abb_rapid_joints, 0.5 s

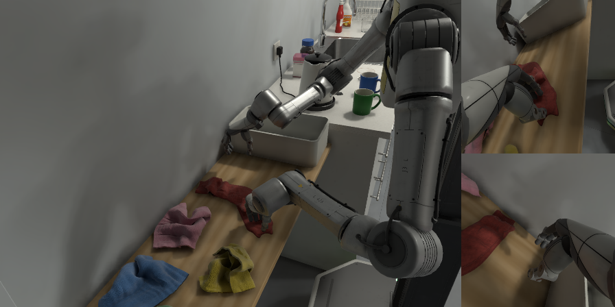R joints 32 24 -64 97 4 -74 71, 589 -40 91, -1 0 -100, 100 7 -1, 59, tips 12 13 134, 25 88 136, 6 89 135, -11 89 132. L joints -8 41 -32 116 41 -47 -19, 410 230 26, 3 -4 -100, -61 79 -5, 30, tips 15 -28 134, 24 -73 135, 6 -74 135, -11 -74 131. Torso joints 926. Camera 139 1014 818, 35 -77 -54, -92 -38 -6
T_ROB_R: MoveAbsJ [31.8,23.7,-64.4,96.9,4.0,-73.7,70.9], vmax, fine, tool0;
T_ROB_R: g_MoveTo 59.4;
T_ROB_R: Set_thumb [12.4,13.0,134.2];
T_ROB_R: Set_index [24.8,88.5,135.7];
T_ROB_R: Set_middle [6.3,88.8,135.5];
T_ROB_R: Set_ring [-11.2,89.1,131.6];
T_ROB_L: MoveAbsJ [-7.9,40.6,-32.5,116.3,40.6,-47.1,-18.9], vmax, fine, tool0;
T_ROB_L: g_MoveTo 29.7;
T_ROB_L: Set_thumb [14.8,-27.5,134.2];
T_ROB_L: Set_index [24.5,-73.1,135.0];
T_ROB_L: Set_middle [6.2,-73.7,135.3];
T_ROB_L: Set_ring [-11.5,-74.3,131.5];
Set_torso [925.9];

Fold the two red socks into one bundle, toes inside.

T_ROB_R: g_MoveTo 59.5;
T_ROB_R: Set_thumb [12.7,12.8,134.2];
T_ROB_R: Set_index [24.7,88.3,135.7];
T_ROB_R: Set_middle [6.3,88.6,135.4];
T_ROB_L: MoveAbsJ [-7.9,40.3,-32.6,115.8,40.8,-45.8,-19.5], vmax, fine, tool0;
T_ROB_L: g_MoveTo 21.4;
T_ROB_L: Set_thumb [15.0,-31.9,134.2];
T_ROB_L: Set_index [24.5,-71.1,135.0];
T_ROB_L: Set_middle [6.2,-70.5,135.3];
T_ROB_L: Set_ring [-11.4,-69.9,131.5];
